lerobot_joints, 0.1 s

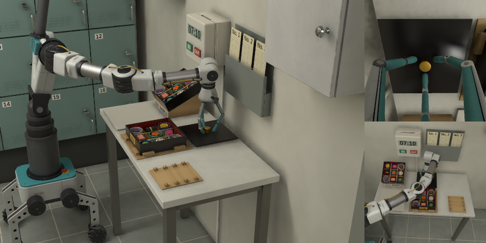R joints 96 59 -72 43 -102 96 13, 660 -598 22, 0 0 -100, -86 51 0, 46, tips 0 -30 200, 25 14 200, -26 15 200. Torso joints 186. Base. Camera -275 -2468 1047, 36 83 -43, 92 -40 0
{"j1.pos": 95.8, "j2.pos": 59.3, "j3.pos": -71.6, "j4.pos": 42.8, "j5.pos": -102.0, "j6.pos": 95.6, "j7.pos": 13.2, "grip.pos": 26, "thumb_x.pos": 0.0, "thumb_y.pos": -29.7, "thumb_z.pos": 199.5, "index_x.pos": 25.0, "index_y.pos": 14.4, "index_z.pos": 199.8, "middle_x.pos": -25.6, "middle_y.pos": 14.6, "middle_z.pos": 199.6, "t1.pos": 186.4, "forward.pos": 0.0, "left.pos": 0.0, "turn_left.pos": 0.0}

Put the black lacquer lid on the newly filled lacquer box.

{"j1.pos": 95.8, "j2.pos": 59.3, "j3.pos": -71.7, "j4.pos": 42.8, "j5.pos": -102.0, "j6.pos": 95.6, "j7.pos": 13.2, "grip.pos": 20, "thumb_x.pos": 0.0, "thumb_y.pos": -24.7, "thumb_z.pos": 199.5, "index_x.pos": 20.0, "index_y.pos": 11.4, "index_z.pos": 199.8, "middle_x.pos": -20.5, "middle_y.pos": 11.6, "middle_z.pos": 199.6, "t1.pos": 186.5, "forward.pos": 0.0, "left.pos": 0.0, "turn_left.pos": 0.0}
